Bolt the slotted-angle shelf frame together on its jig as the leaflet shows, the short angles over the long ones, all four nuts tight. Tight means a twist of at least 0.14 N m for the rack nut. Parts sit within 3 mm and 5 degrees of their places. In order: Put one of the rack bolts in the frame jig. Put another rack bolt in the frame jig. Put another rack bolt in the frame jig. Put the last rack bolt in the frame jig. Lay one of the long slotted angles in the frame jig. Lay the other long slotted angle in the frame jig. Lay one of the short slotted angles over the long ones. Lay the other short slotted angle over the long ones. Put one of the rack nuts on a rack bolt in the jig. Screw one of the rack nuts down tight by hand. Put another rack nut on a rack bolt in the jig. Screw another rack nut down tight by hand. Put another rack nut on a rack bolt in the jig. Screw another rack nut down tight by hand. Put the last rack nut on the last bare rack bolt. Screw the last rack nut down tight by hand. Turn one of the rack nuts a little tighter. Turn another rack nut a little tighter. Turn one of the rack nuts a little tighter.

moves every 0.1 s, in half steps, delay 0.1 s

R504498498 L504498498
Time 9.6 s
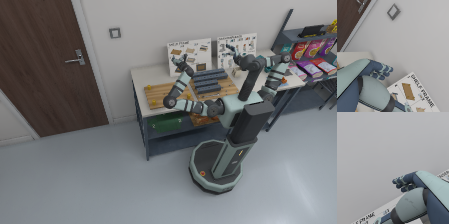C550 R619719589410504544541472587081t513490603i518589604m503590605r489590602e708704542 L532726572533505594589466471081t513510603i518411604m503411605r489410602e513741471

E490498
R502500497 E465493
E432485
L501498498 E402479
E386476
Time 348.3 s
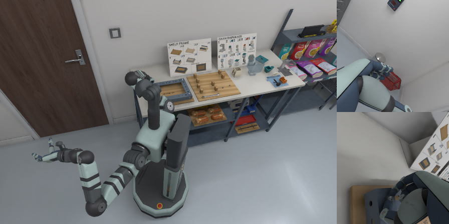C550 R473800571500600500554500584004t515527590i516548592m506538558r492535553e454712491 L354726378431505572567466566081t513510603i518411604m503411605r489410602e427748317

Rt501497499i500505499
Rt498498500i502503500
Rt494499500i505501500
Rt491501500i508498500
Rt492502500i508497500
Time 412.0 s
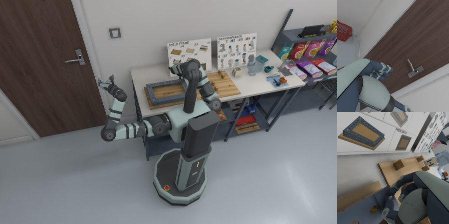C550 R545799591499600499580501560002t513529590i517549593m505537559r492534553e552711525 L408726507493505600594466508081t513510603i518411604m503411605r489410602e424748414

Rt501498500i499500499
Rt501497500i499503500
Rt501496500i500504500
Rt498497500i502503500
Rt494499500i506501499
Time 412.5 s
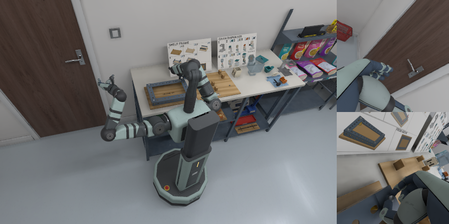C550 R544800590499600499580501560006t516526590i515552593m505537559r492534553e552711525 L408726507493505600594466508081t513510603i518411604m503411605r489410602e424748414

Rt490501500i508498500
Rt491502500i508497500
Rt495504500i504495500
Rt501506499i499493498
Rt505508498i496492497
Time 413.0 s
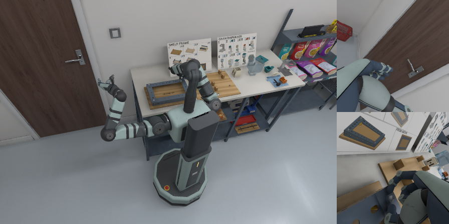C550 R544800590499600499580501560005t506527590i524551592m505537559r492534553e552711525 L408726507493505600594466508081t513510603i518411604m503411605r489410602e424748414

Rt506506499i495493498
hold
Rt505504498
Rt505504497i497494496
Rt506505497i497494496
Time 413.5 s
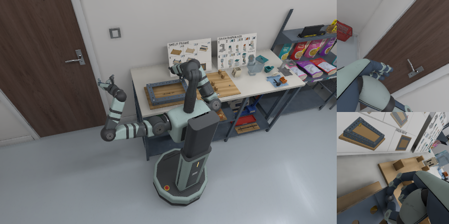C550 R545799591499600500580501560001t509529591i521548593m505537559r492534553e552711525 L408726507493505600594466508081t513510603i518411604m503411605r489410602e424748414

Rt506505497i496495496
hold
Rt505506497
Ri499494497
Rt502499500i499500499
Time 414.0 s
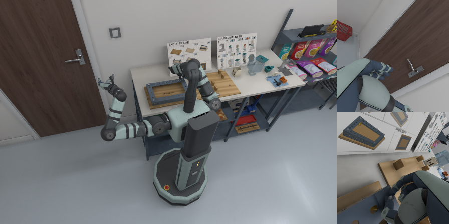C550 R545799590499600499580501560002t514529590i516550593m505537559r492534553e552711525 L408726507493505600594466508081t513510603i518411604m503411605r489410602e424748414

Rt502497500i499502499
Rt502496500i499504500
Rt499497500i500503500
Rt495498500i504502500
Rt491500500i508499500
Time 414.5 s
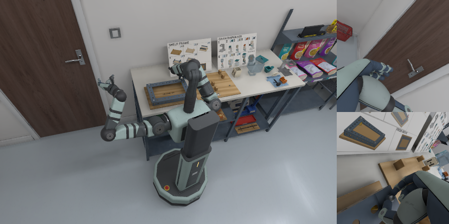C550 R544800590499600499580501560007t516525590i515553592m505537559r492534553e552711525 L408726507493505600594466508081t513510603i518411604m503411605r489410602e424748414

Rt490501500i509497500
Rt493503500i506496500
Rt499505500i501494499
Rt503508499i496492498
Rt506508498i495492497
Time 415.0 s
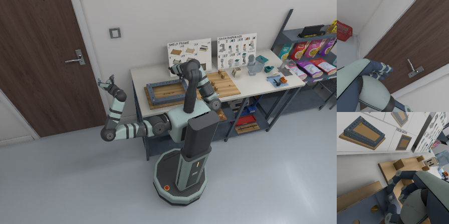C550 R544800590499600499580501560004t505527590i524550592m505537559r492534553e552711525 L408726507493505600594466508081t513510603i518411604m503411605r489410602e424748414

R502500498t505505499
hold
Rt505504498i496495497
Rt506504497
Rt506504497i495494496
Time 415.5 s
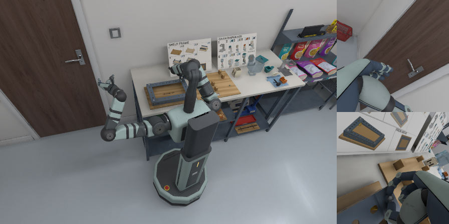C550 R544799590499600500580501560000t508530590i522548593m505537559r492534553e552711525 L408726507493505600594466508081t513510603i518411604m503411605r489410602e424748414

Rt506505497i497494496
Rt505505497i497494496
Ri499494497
Rt504505498
Rt501498500i500501499
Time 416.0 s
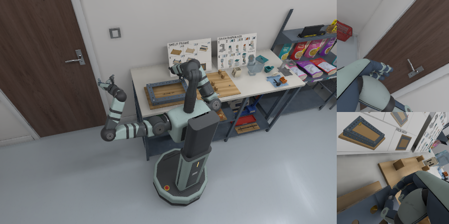C550 R545800590499600499580501560003t515528590i515550593m505537559r492534553e552711525 L408726507493505600594466508081t513510603i518411604m503411605r489410602e424748414

Rt501497500i499504500
Rt500496500
Rt497497500i503502500
Rt493499500i507500499
Rt490501500i509498499
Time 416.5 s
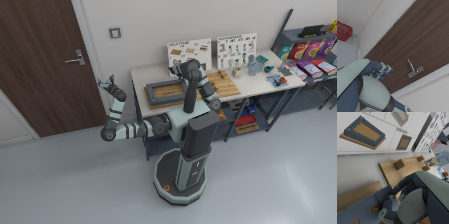C550 R544800590499600499580501560008t515525590i515553593m505537559r492534553e552711525 L408726507493505600594466508081t513510603i518411604m503411605r489410602e424748414

Rt492503500i507496500
Rt496504500i502495500
Rt502506499i498493499
Rt505508498i496492497
Rt506506499i496494498
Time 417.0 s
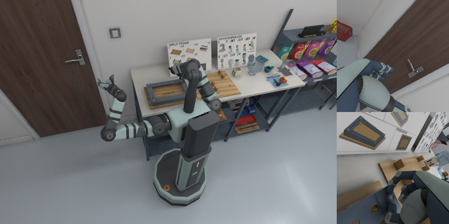C550 R544800590499600499580501560001t506529590i523548592m505537559r492534553e552711525 L408726507493505600594466508081t513510603i518411604m503411605r489410602e424748414

hold
hold
Rt505504498i496494497
Rt506504497i496494496
Ri496494496
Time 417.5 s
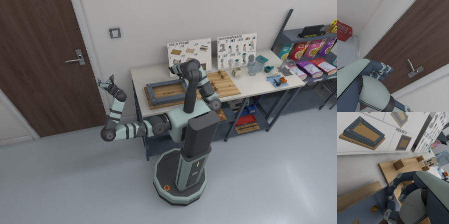C550 R544799590499600500580501560001t509530591i521549593m505537559r492534553e552711525 L408726507493505600594466508081t513510603i518411604m503411605r489410602e424748414

Rt505505497i497494496
Rt504505497
Rt504505498
Rt502499500i499500499
Rt502497500i499503499
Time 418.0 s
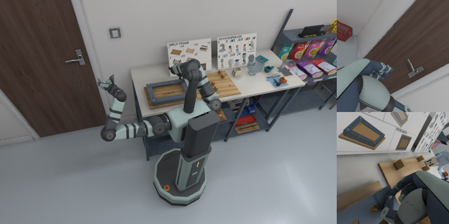C550 R545800590499600499580501560002t514529590i516550593m505537559r492534553e552711525 L408726507493505600594466508081t513510603i518411604m503411605r489410602e424748414

Rt501496500i499504499
Rt498496500i501503500
Rt494498500i505501500
Rt491500500i509498500
Rt491502500i509496500
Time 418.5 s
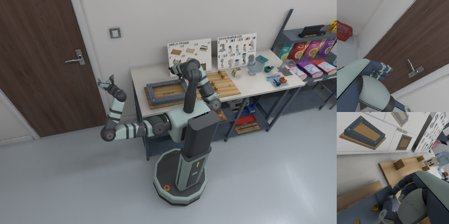C550 R544800590499600499580501560008t513525590i518554592m505537559r492534553e552711525 L408726507493505600594466508081t513510603i518411604m503411605r489410602e424748414

Rt495503500i505495500
Rt500506500i499494499
Rt504508499i496492498
Rt505508498i495492497
Rt505504499i496494498
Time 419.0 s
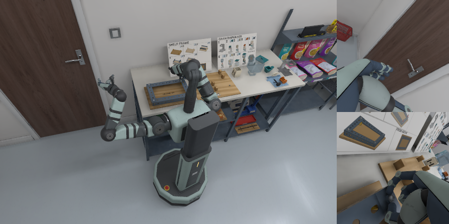C550 R544800590499600499580501560000t507530590i523547592m505537559r492534553e552711525 L408726507493505600594466508081t513510603i518411604m503411605r489410602e424748414

Rt505504498i496495497
Rt505504498
Rt505504497i496495496
Rt505505497
Rt505505497i496494496
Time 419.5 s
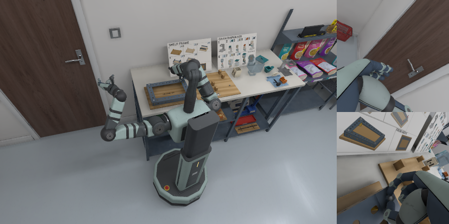C550 R544799591499600500580501560002t511529590i520549593m505537559r492534553e552711525 L408726507493505600594466508081t513510603i518411604m503411605r489410602e424748414

Rt505505497
hold
hold
Rt501498500i499501499
Rt501496500i499504499
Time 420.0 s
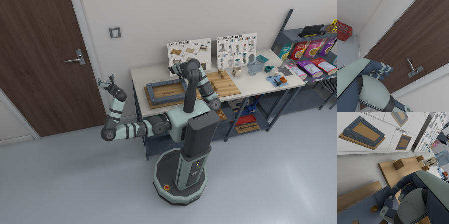C550 R545800591499600499580501560003t516529590i516550593m505537559r492534553e552711525 L408726507493505600594466508081t513510603i518411604m503411605r489410602e424748414

Rt499496500
R502500498t496497500i503502499
Rt492500500i507499500
Rt490501500i509497500
Rt492503500i506496500
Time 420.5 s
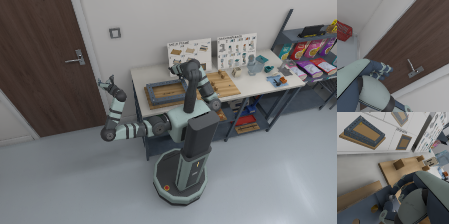C550 R544800590500600499580501560007t511525590i520553592m505537559r492534553e552711525 L408726507493505600594466508081t513510603i518411604m503411605r489410602e424748414

Rt498504500i502495499
Rt503507499i497493498
Rt505508499i495492498
Rt505505499
hold
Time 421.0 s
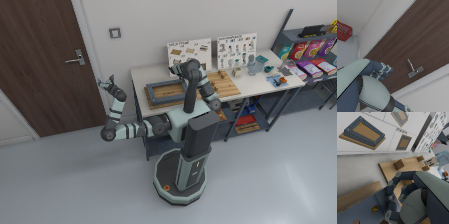C550 R544800591499600500580501560000t507530590i522548592m505537559r492534553e552711525 L408726507493505600594466508081t513510603i518411604m503411605r489410602e424748414

Rt505504498i497494497
Rt506504498i497494496
Ri496494496
Rt505504498
Rt505504498i496494496
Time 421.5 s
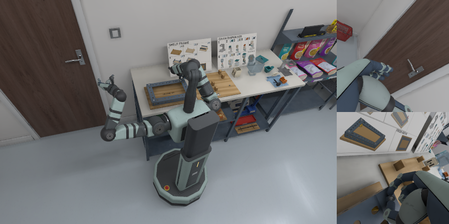C550 R544799591499600500580501560001t511530590i520549593m505537559r492534553e552711525 L408726507493505600594466508081t513510603i518411604m503411605r489410602e424748414

hold
Rt504505497
Rt501498500i500500499
Rt501497499i500503499
Rt499496500i499504499
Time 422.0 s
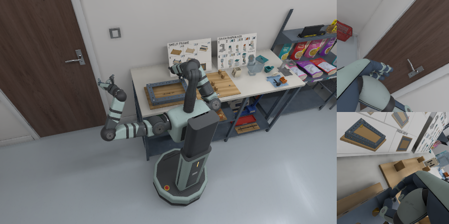C550 R544800591499600500580501560003t517529590i515550593m505537559r492534553e552711525 L408726507493505600594466508081t513510603i518411604m503411605r489410602e424748414

Rt497497500i502503500
Rt493499500i506500500
Rt490501500i509498500
Rt490502500i508496500
Rt495503500i503495499
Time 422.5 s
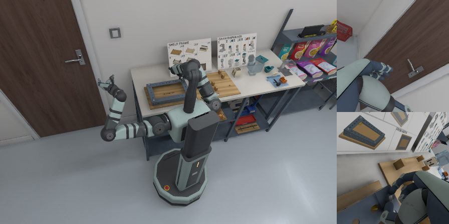C550 R545800590499600499580501560007t510525590i520553592m505537559r492534553e552711525 L408726507493505600594466508081t513510603i518411604m503411605r489410602e424748414

Rt501506499i498493498
Rt505508498i495492497
Rt506506499
hold
Rt505504499
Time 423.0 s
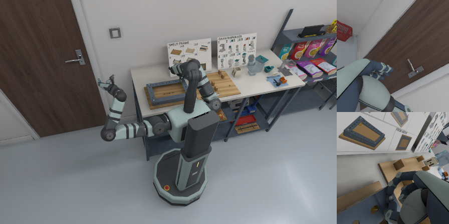C550 R544800591499600499580501560000t508531590i522548592m505537559r492534553e552711525 L408726507493505600594466508081t513510603i518411604m503411605r489410602e424748414

Rt506504498i497495497
Ri496495497
Rt507504498
Ri496494497
Rt507505497
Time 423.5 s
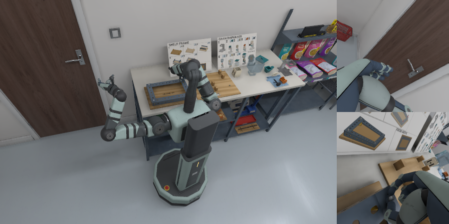C550 R544800591499600499580501560002t510529590i518550593m505537559r492534553e552711525 L408726507493505600594466508081t513510603i518411604m503411605r489410602e424748414

Rt507505497
Rt505499500i499499499
Rt504497499i499502499
Rt503496499i499504499
Rt500497500i500503499
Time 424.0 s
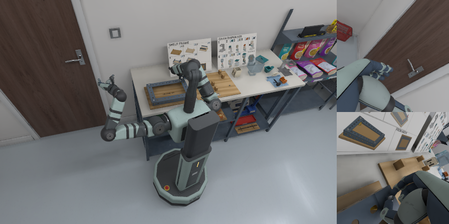C550 R545800590499600499580501560005t515527590i515552593m505537559r492534553e552711525 L408726507493505600594466508081t513510603i518411604m503411605r489410602e424748414

Rt496498500i504501499
Rt491500501i507498500
Rt490502500i509497500
Rt493503500i506496500
Rt499505499i501494499
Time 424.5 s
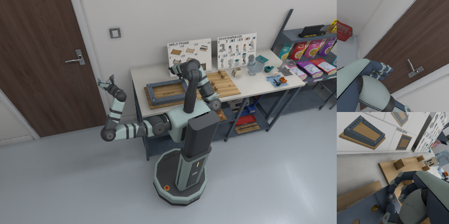C550 R544800590499600499580501560006t507526590i523552592m505537559r492534553e552711525 L408726507493505600594466508081t513510603i518411604m503411605r489410602e424748414

Rt504507499i497492498
Rt505508498i495492497
Rt505505499i496494498
hold
Rt505504498i496495497
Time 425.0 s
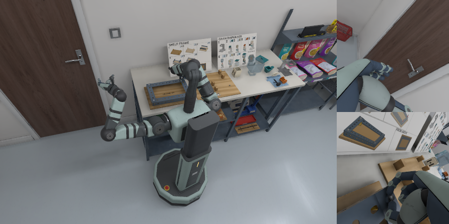C550 R544800590499600499580501560000t508531590i522548592m505537559r492534553e552711525 L408726507493505600594466508081t513510603i518411604m503411605r489410602e424748414

Rt506504498
Ri496495497
Rt506504498i496494497
Rt506504497
Rt507505497
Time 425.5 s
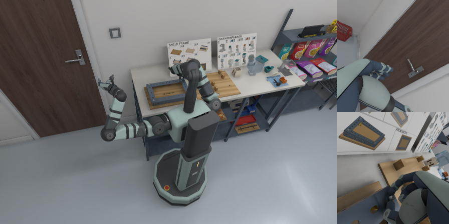C550 R545800591499600499580501560002t511529590i517550593m505537559r492534553e552711525 L408726507493505600594466508081t513510603i518411604m503411605r489410602e424748414

hold
Rt504498500i499501499
Rt503497500i499503499
Rt502496500i499504499
R502498498t497497500i502502499
